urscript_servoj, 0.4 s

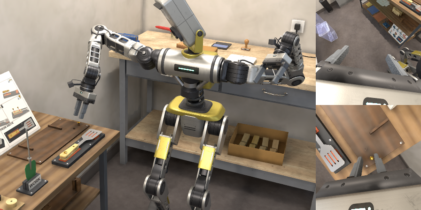R joints 44 109 -62 131 -111 54 59, 326 -445 68, 36 -15 -92, -40 -91 -1, 34. L joints 105 132 -45 133 -44 89 -33, 192 366 339, 68 -29 -68, -62 -71 -32, 110. Torso joints 327. Base. Camera 1888 572 960, -85 -34 -41, -38 92 3
servoj([0.7601, 1.9082, -1.0831, 2.2814, -1.9375, 0.9493, 1.0327]) # right
rq_move(177) # right
servoj([1.8298, 2.3122, -0.7794, 2.3159, -0.7721, 1.5588, -0.5742]) # left
rq_move(0) # left
set_torso([0.327])
set_base([0.000, 0.000, 0.0000])

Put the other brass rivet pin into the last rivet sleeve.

servoj([0.7425, 1.9179, -1.1249, 2.2825, -1.9766, 0.9108, 1.0550]) # right
servoj([1.8306, 2.3132, -0.7803, 2.3163, -0.7725, 1.5586, -0.5747]) # left
set_base([0.000, 0.000, -0.0002])
